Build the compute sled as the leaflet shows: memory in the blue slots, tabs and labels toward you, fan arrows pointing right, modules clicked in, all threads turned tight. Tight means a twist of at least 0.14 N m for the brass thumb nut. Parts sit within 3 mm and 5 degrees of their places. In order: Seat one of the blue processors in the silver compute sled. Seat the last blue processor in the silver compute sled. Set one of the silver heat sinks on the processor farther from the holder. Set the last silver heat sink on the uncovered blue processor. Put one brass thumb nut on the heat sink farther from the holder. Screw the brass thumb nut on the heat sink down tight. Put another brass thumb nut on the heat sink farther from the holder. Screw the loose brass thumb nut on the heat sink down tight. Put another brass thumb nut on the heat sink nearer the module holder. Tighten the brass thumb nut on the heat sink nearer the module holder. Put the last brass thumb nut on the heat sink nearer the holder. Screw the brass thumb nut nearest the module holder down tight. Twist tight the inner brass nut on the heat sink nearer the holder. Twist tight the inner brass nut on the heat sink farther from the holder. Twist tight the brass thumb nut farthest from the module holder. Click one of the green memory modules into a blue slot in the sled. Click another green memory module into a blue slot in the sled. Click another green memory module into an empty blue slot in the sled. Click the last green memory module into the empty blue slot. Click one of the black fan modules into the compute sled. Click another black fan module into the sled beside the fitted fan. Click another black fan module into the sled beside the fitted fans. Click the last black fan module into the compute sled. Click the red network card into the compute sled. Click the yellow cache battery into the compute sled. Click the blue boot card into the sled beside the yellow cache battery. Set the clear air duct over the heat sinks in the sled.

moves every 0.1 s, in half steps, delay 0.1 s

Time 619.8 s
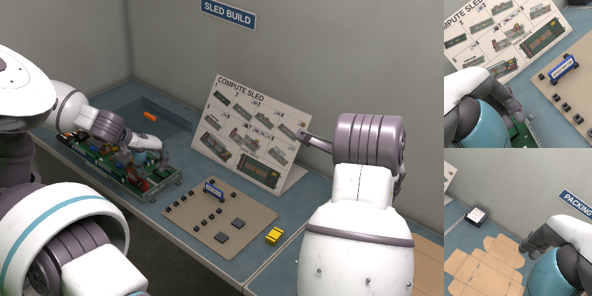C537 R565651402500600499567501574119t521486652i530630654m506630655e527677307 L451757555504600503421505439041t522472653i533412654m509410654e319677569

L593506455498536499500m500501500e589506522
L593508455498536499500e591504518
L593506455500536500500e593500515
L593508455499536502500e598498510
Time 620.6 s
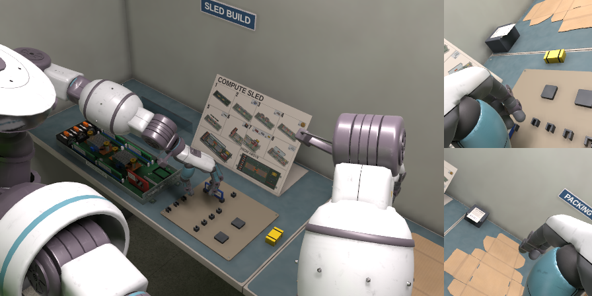C537 R565651402500600499567501574119t521486652i530630654m506630655e527677307 L494760534502600500400502492044t521474653i533410654m509410654e367676576

L593506455500536500500
L592508456500536500500e605486482
L592506456500536500500e608484477
L593506455500534500500e605496471
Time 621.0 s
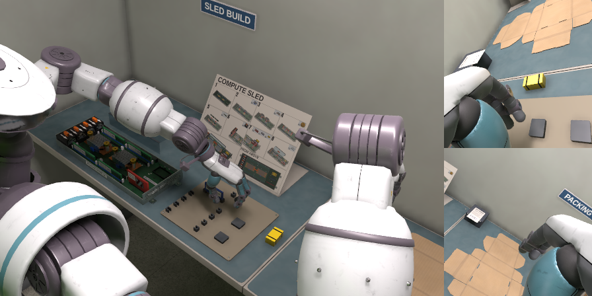C537 R565651402500600499567501574119t521486652i530630654m506630655e527677307 L512761525501600500401501517044t521474653i533410654m509410654e385674573

L593508455500534500500e602512464
L595508456500536500500e597522459
L591512455500536500500e594536453
L581522459501532498500e584546451
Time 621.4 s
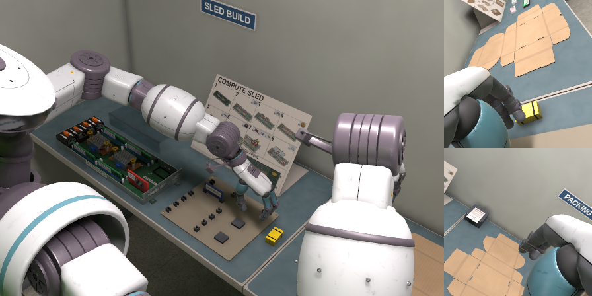C537 R565651402500600499567501574119t521486652i530630654m506630655e527677307 L533762515500600499409500542044t521474653i533410654m509410654e408676565

L569526468501526498500
L543534478501516498500
L519530490501508498500
L505516499
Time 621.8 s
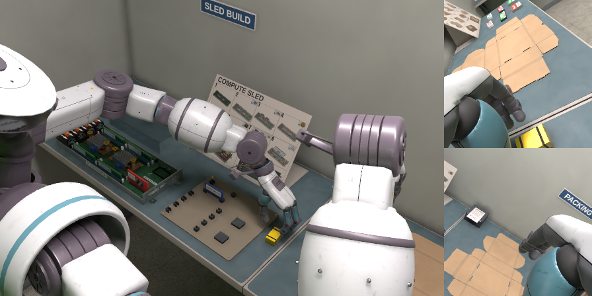C537 R565651402500600499567501574119t521486652i530630654m506630655e527677307 L548769508500600499420500560044t521474653i533410654m509410654e424687555

L498506499
hold
hold
L498506496
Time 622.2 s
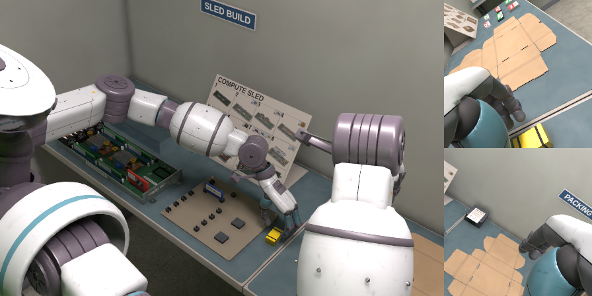C537 R565651402500600499567501574119t521486652i530630654m506630655e527677307 L548770508500600500420500560044t521474653i533410654m509410654e424687555

L494512494
L494518494
L496520495
L498520496
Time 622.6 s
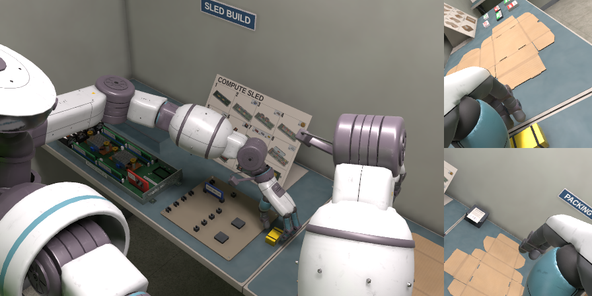C537 R565651402500600499567501574119t521486652i530630654m506630655e527677307 L547772507500600500420500560044t521474653i533410654m509410654e424689555

L498516499
L500512500
L500508500
hold
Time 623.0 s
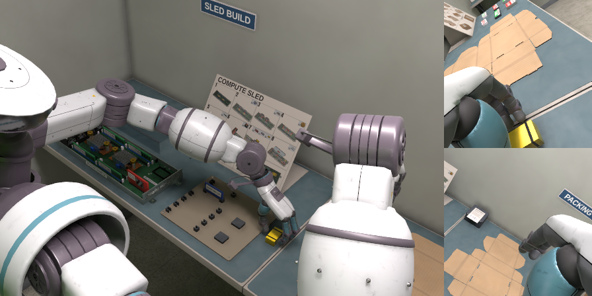C537 R565651402500600499567501574119t521486652i530630654m506630655e527677307 L547776506500600500420500560044t521474653i533410654m509410654e424691554

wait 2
Lt500497500i500503500m500503500
Lt500495500i500505500m500505500
hold
Lt500496500i500505500m500505500
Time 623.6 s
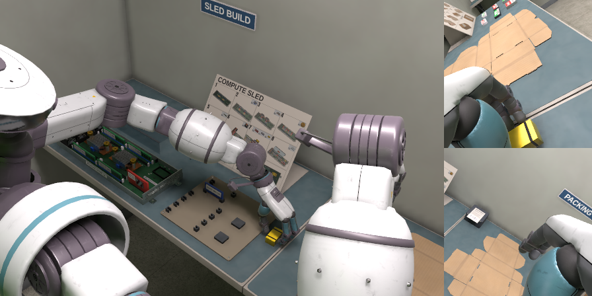C537 R565651402500600499567501574119t521486652i530630654m506630655e527677307 L547776506500600500420500560039t522472653i533413654m509412654e424691554

Lt500497500i500505500m500505500
Lt500497500i500505500
Lt500497500i500505500m500505500
Lt500496499i500502499m500501499
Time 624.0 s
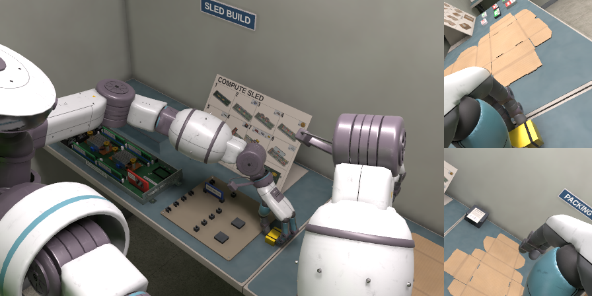C537 R565651402500600499567501574119t521486652i530630654m506630655e527677307 L547776506500600500420500560030t522468653i533418655m509418654e424691554

Lt501486497i499505498m500505498
Lt502477493i499509497m499509496
Lt502475493i499511497m499511496
Li499513497m499512496
hold
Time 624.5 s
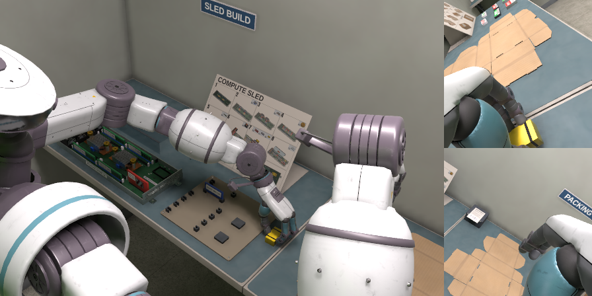C537 R565651402500600499567501574119t521486652i530630654m506630655e527677307 L547776506500600500420500560026t522466653i534419654m509419654e424691554

hold
hold
L500494500e503486502
L500486500e502482504
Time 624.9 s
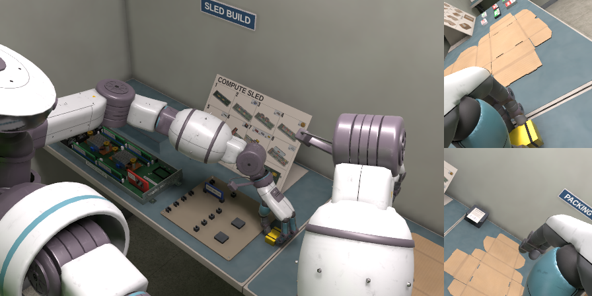C537 R565651402500600499567501574119t521486652i530630654m506630655e527677307 L547776506500600500420500560026t522466653i534420655m509419654e424691554

L500474500
L500468500
L502468501
L500480500
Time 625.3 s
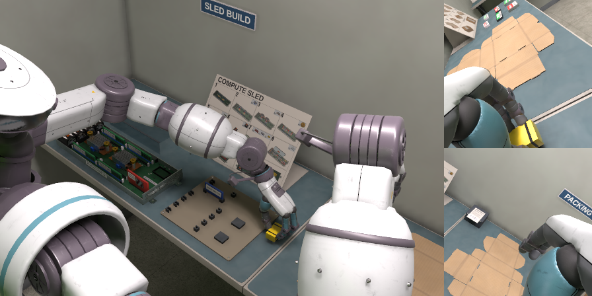C537 R565651402500600499567501574119t521486652i530630654m506630655e527677307 L547770506500600500420501560026t522466653i534420655m509419654e424687555

hold
L500498500
hold
hold
L487498506500496500500
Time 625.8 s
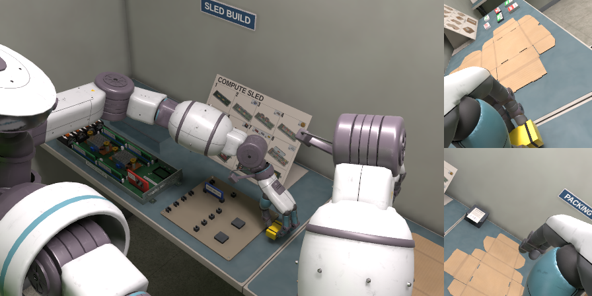C537 R565651402500600499567501574119t521486652i530630654m506630655e527677307 L547769506500600500420500560026t522466653i534420655m509419654e424686556

L471496513500490500500
L449494524500482500500
L431494532500474500500e437456542
L415492539500468500500
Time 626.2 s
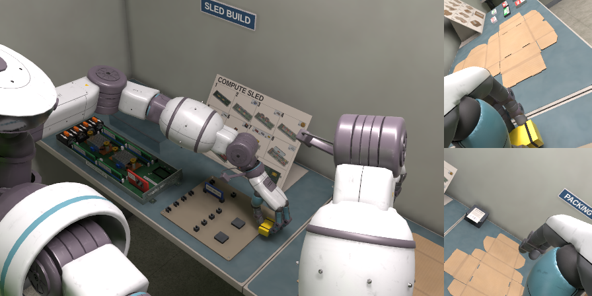C537 R565651402499600499567501574119t521486652i530630654m506630655e527677307 L539768510500600500414500551026t522466653i534420655m509419654e417683560

L407490541500466500500
L404494542499466502500
L406492543499464502500
L408494546499464502500e400498530
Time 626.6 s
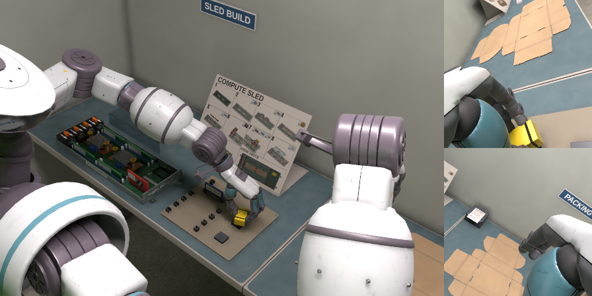C537 R565651402499600499567501574119t521486652i530630654m506630655e527677307 L519766519500600500404500528026t522466653i534420655m509419654e398675569

L409494549500464500500e398502524
L412492553500464500500e399506518
L415492555499464502500e402508513
L419492560501464503500e405506508
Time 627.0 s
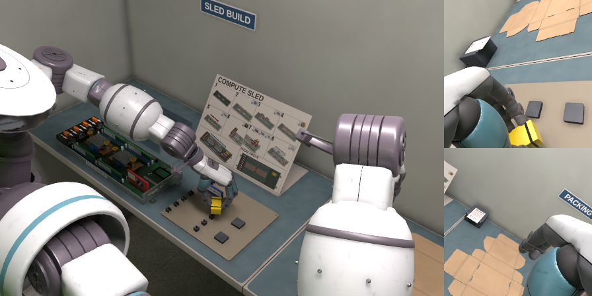C537 R565651402499600499567501574119t521486652i530630654m506630655e527677307 L497764532501600500400501497026t522466653i534420655m509419654e370677576

L424492564501464503500e410504503
L426492568501464503500e412502500
L427494571499464502500e416500498
L431492576500464500500e420496495
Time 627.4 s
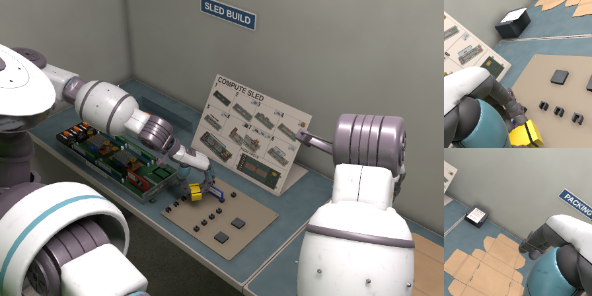C537 R565651402499600499567501574119t521486652i530630654m506630655e527677307 L483763544500600500404500473026t522466653i534420655m509419654e355677576

L433494579502464501500e428494493
L435492580502464501500e432494490
L437492581501466503500e437494489
L439496582501466503500e444494489
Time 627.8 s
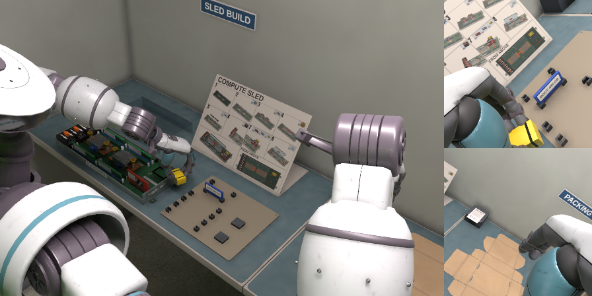C537 R565651402499600499567501574119t521486652i530630654m506630655e527677307 L466761564500600500416500445026t522466653i534420655m509419654e334676573

L440500581502466501500e449496489
L445514572502468501500e458502489
L454526559500474500500e473508491
L475530536502484501500t503476493i498513496e489510496
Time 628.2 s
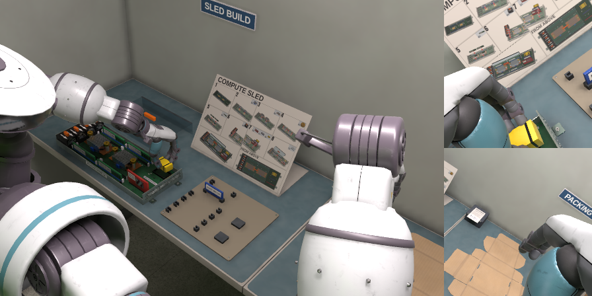C537 R565651402500600499567501574119t521486652i530630654m506630655e527677307 L454764580500600500431500427026t522466653i534420655m509419654e325676571

L490532513e503512499
L502518501
L500506500500500500500
hold
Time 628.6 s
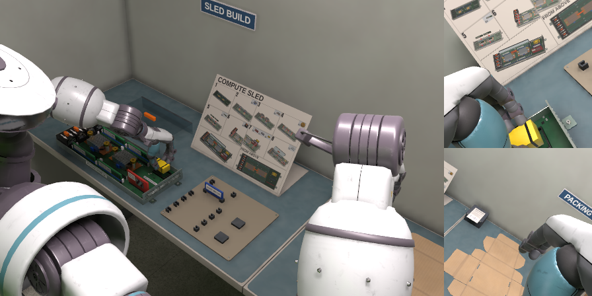C537 R565651402500600499567501574119t521486652i530630654m506630655e527677307 L453768581499600500433500426026t522466653i534420655m509419654e325678571

hold
hold
hold
L503502499501500498500
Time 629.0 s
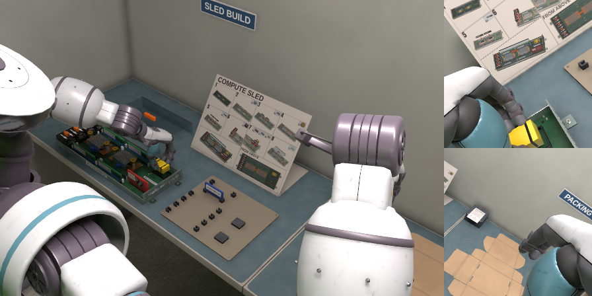C537 R565651402500600499567501574119t521486652i530630654m506630655e527677307 L453768581500600500433500426026t522466653i534420655m509419654e325678571

L502506501
L499510502502498497500
L499512502
L499512502
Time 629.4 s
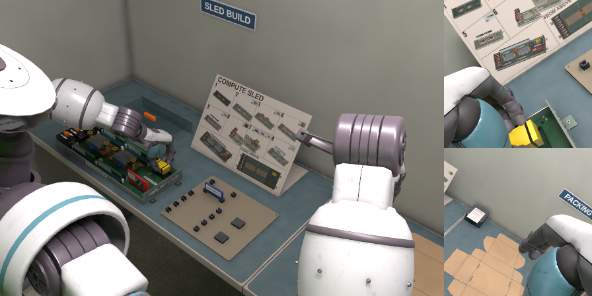C537 R565651402500600499567501574119t521486652i530630654m506630655e527677307 L453770582501600501434502425026t522466653i534420655m509419654e325679571

L502510501
L502508501
L500508500
L500506500
